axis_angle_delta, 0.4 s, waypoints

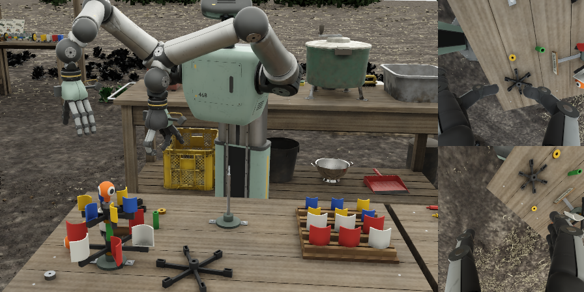R 553 -293 1132, -1 -1 -100, 37 93 -1, 126, tips 0 -75 145, 23 74 147, 0 74 147, -23 74 147. L 456 -45 1050, -1 -1 -100, 100 -1 -1, 38, tips 0 29 129, 23 -103 129, 0 -27 130, -23 -101 131. Base. Camera 1668 764 1550, -85 -42 -31, -44 90 1

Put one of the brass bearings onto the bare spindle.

right position: -0.1 0.0 0.0; rotation: -1.00 -0.05 -0.03 0.1
left position: -0.3 0.0 -15.6; rotation: -0.64 -0.75 -0.15 0.2; gripper: 3.8; thumb: 0.0 0.0 0.0; index: 0.0 0.0 0.0; middle: 0.0 0.0 0.0; ring: 0.0 -0.3 -0.3
